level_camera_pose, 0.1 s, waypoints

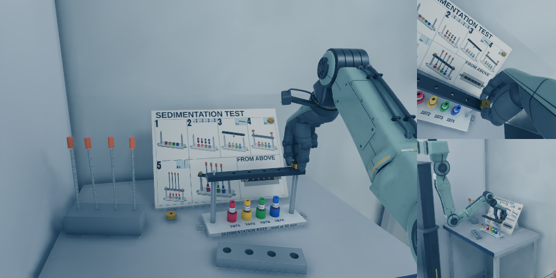R 226 236 633, -1 100 0, -2 0 100, 16, tips 13 38 148, 32 70 149, 8 75 149, -13 49 73. Base. Camera 394, 0 27 96, 100 -2 0
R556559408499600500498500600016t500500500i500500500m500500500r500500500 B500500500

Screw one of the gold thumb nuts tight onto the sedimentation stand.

R557559409500600500515500599000t510532488i497487494m500485493r500500499
